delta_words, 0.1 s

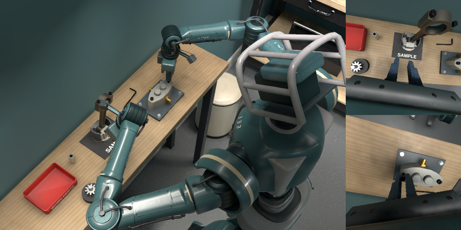R 35 1220 1066, 0 100 0, -16 0 -99, 12. L -146 1163 768, -36 88 31, 66 0 75, 22. Base. Camera 1320, 3 81 58, 100 -4 0

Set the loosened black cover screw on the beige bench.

R right 16 up 6 away 8 cw 21 close 12 L right 0 B500500500
